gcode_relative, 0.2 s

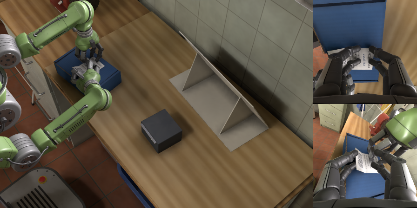R 471 0 126, 33 87 -36, 86 -12 51, 37, tips 18 -23 146, 18 30 147, -18 23 147, -18 -29 147. L 542 44 100, 0 -1 -100, 100 -3 0, 19, tips 18 17 146, 18 -18 146, -18 -18 146, -18 18 146. Base. Camera -14 -926 1298, 40 42 -82, 72 -70 0

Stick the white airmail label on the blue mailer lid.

T1 G91 G1 X-0.9 Y-16.0 Z6.3 A-0.1 B-0.1 C1.7 S47.0
T1 M100 (index) 0.0 -2.5 -0.3
T1 M100 (ring) 0.0 2.1 0.8
T2 G91 G1 X-0.4 Y0.3 Z0.2 A0.0 B0.0 C0.0 S21.2
T2 M100 (middle) 0.0 -1.2 -0.6
